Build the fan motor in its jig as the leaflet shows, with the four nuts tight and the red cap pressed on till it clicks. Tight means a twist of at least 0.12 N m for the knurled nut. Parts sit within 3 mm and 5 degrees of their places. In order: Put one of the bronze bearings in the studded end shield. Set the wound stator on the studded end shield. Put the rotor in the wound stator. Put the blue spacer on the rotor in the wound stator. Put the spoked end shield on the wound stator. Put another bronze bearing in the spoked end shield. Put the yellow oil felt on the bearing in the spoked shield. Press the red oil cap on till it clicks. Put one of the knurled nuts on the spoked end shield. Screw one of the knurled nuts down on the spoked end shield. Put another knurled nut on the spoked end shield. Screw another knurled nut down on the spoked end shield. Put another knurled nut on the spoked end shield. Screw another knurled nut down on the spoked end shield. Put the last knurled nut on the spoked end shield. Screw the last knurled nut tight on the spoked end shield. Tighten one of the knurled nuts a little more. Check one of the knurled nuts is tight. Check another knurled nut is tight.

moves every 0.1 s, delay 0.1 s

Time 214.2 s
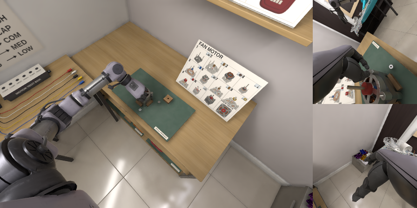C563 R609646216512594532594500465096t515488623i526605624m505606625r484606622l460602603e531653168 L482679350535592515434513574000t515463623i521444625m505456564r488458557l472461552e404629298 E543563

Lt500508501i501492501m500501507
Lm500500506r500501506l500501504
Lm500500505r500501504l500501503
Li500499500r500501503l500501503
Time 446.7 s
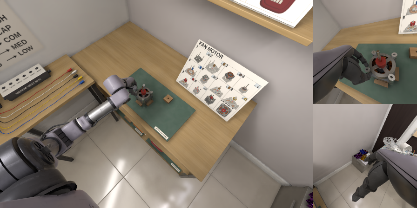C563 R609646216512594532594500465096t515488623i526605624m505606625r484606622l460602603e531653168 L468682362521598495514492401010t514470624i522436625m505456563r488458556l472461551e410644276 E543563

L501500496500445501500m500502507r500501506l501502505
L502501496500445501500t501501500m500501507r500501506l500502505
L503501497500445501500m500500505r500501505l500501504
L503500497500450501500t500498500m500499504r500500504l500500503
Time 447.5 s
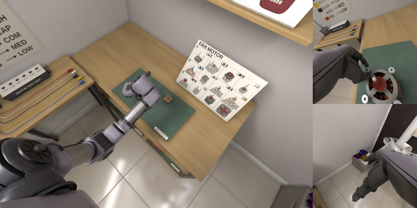C563 R609646216512594532594500465096t515488623i526605624m505606625r484606622l460602603e531653168 L469682361513598517594492468006t515468625i522438625m505456574r489460566l473463559e444649276 E543563

L499500502500524500500t501495499i500502500m500500499
L497501503500543500500t501490497i500508497m500500497r500500497l500499498
L496501502500551500500t501487496i499510495l500500497
L498500502500554500500t501486495i499510496m500500497r500500497
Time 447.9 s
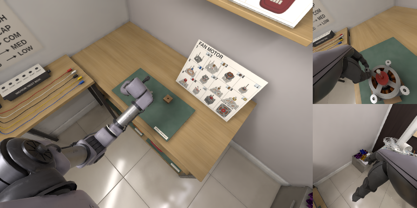C563 R609646215511594532594500465096t515488623i526605624m505606625r484606622l460602603e531653168 L469682362519598507565493424003t516466624i522441624m505456572r489460564l473462557e430650272 E543563

L499499503500554500500t501485495i499511496m500500497r500500497l500500498
L499499503500554499500t501485495i499512496m500500497l500500498
L500499503500553499500i499512495m500500497r500500497l500500498
L500499504500554499500t503485495i499514495m500500497r500500497l500500498
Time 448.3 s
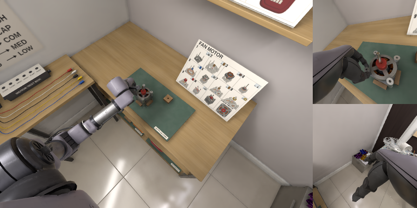C563 R609646216511594532594500465096t515488623i526605624m505606625r484606622l460602603e532653168 L469683362519598492499492400001t514465624i522441625m505456569r489460561l473462555e410644276 E543563

L501499503500553499500
L501499503500550499500i499513495m500500497r500499497l500499498
L501499502500531498500
L501498501
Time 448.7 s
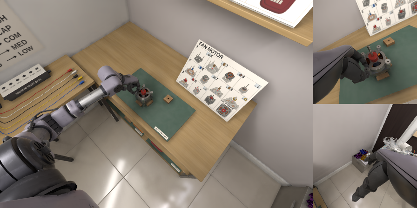C563 R609646216512594532594500465096t515488623i526605624m505606625r484606622l460602603e531653168 L469682363509598482432492427000t515464623i521442624m505456565r488459557l473462553e397630289 E543563

Lt502485495i499513495m500499498r500499499l500499499
L501499501500500500500
hold
Lt504485495r500499500l500499499
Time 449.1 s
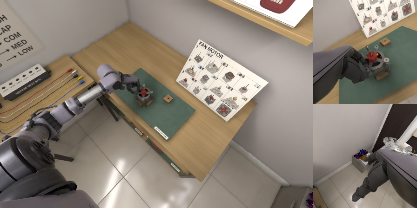C563 R609646216512594532594500465096t515488623i526605624m505606625r484606622l460602603e531653168 L469682363509598481429493430002t513465624i521441625m505455563r488458556l472461552e397629291 E543563

Lt503488496i499510496
L500500501500501500500t501496499i500503499
Lt500501500i500499500r500501500l500501501
hold
L500500500500496500500i500499500
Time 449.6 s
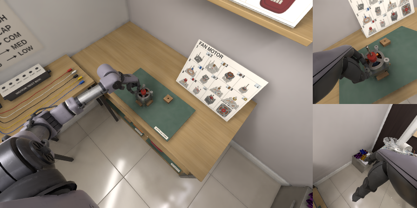C563 R609646216512594532594500465096t515488623i526605624m505606625r484606622l460602603e531653168 L469682363509598481429493430004t513467624i522440625m505455563r488458556l472461551e397629291 E543563

L499500499500477500500t500500499i500499500
L498501497500457500500t500502500i500497500
L498501496500448500500i500498500
L499501496500446500500
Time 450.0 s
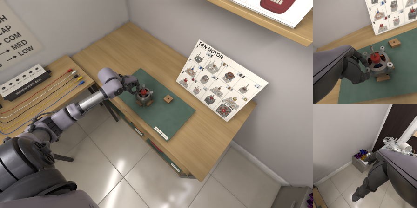C563 R609646216512594532594500465096t515488623i526605624m505606625r484606622l460602603e531653168 L469682362516598486465492407007t513468624i522438625m505455563r488458556l473461552e400637282 E543563

L500500497500445500500t501502500m500501505r500501504l500501503
L500500497500445501500t501502500i500499500m500501506r500501505l500501505
L501500496500445501500t501502500m500500506r500502506
L502501496500445501500m500500506r500501506l500501504
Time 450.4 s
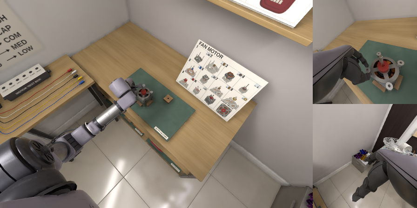C563 R609646216512594532594500465096t515488623i526605624m505606625r484606622l460602603e531653168 L468682362522598502544492411009t514470624i522437625m505456568r489459560l473462556e424649272 E543563

L502501497500446501500m500500505
L503500497500449501500t501498500m500500504r500499503l500500502
L502500498499470501500t501495500i500503500m500500502
L501500499499489501500r500500501l500500501
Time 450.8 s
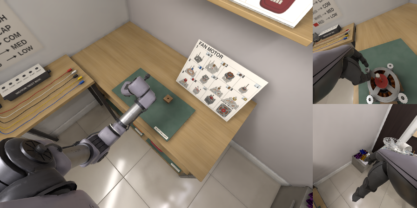C563 R609646216512594532594500465096t515488623i526605624m505606625r484606622l460602603e531653168 L469682361515597517593492464009t515470624i522436625m505456574r489460565l473462559e444649276 E543563

L498501499499499501500t500497500
L499500500500505501500t500501500i500499500
L499500502500523501500t500496499i500503499m500500499r500500499l500500499
L498501502500543500500t501491498i500507498m500500497r500500497l500500497
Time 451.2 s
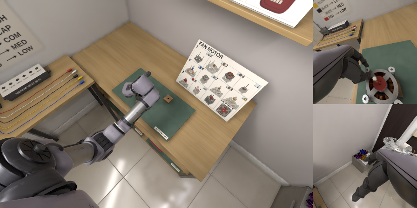C563 R609646216512594532594500465096t515488623i526605624m505606625r484606622l460602603e531653168 L469682361514598516592493461005t515468624i522438625m505456574r489460566l473463560e441650275 E543563

L496501502500552500500t500490497i499508497
L497500502500553500500t500489496i499508497m500500497r500500497l500500497
L499499503500554500500t500487496i499509497m500500497r500500497l500500498
L499499503500553499500t501486495i499511496m500500497l500500498
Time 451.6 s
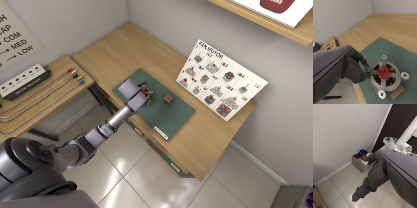C563 R609646216511594532594500465096t515488623i526605624m505606625r484606622l460602603e531653168 L469682362520598503548493412003t515466624i522441624m505456571r489460563l473463556e423649273 E543563

L499500503500554499500t502485495i499512496m500500497r500500497l500500498
L500500503500553499500m500500497l500499498
L501499503500554499500i499513495m500500497r500499497l500499498
L502499503500551499500m500500497l500499498
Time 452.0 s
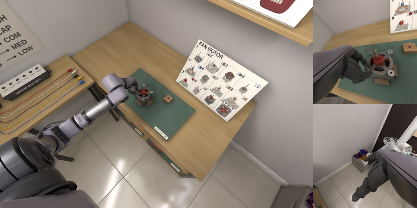C563 R609646216511594532594500465096t515488623i526605624m505606625r484606622l460602603e532653168 L469682362514598486460492409002t514465623i522441624m505456567r489460559l473462553e398633286 E543563

L501499502500531499500
Lm500499498r500499498l500499499
L500499500500502499500
Lt503490497i500508497m500499498r500499499l500499499
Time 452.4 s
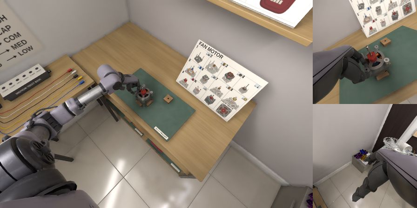C563 R609646216512594532594500465096t515488623i526605624m505606625r484606622l460602603e531653168 L469682363509598481429493430002t514465624i522441624m505456564r488458557l473461552e396629291 E543563

Lt503495499i500504499r500499499l500499499
Lt502496499i500503499m500500499r500499500
L500500501t500498500i500501500m500500501r500501500l500500501
L500500501499501500500t499499500i500501500l500501501
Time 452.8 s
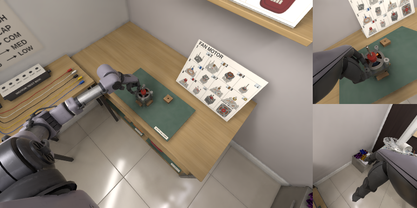C563 R609646216512594532594500465096t515488623i526605624m505606625r484606622l460602603e531653168 L469682363509598481429493430004t515466624i522440625m505455562r488457556l472460551e396629291 E543563

Lt499500500i500500499r500501500
L500500500500496500500t499500499i500500499
L499500499500476500500t499500499i500499500
L498500498500456500500t500500499i500499500
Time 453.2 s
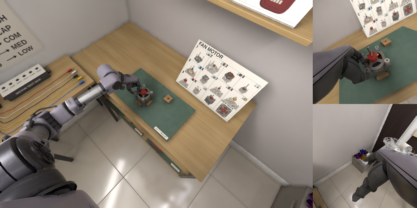C563 R609646216512594532594500465096t515488623i526605624m505606625r484606622l460602603e531653168 L469682363510598481434493425006t514468624i522439624m505455563r488459556l472461552e396629291 E543563

L498501496500448500500
L499501496500446500500
L500500497500446501500
L500500497500445501500
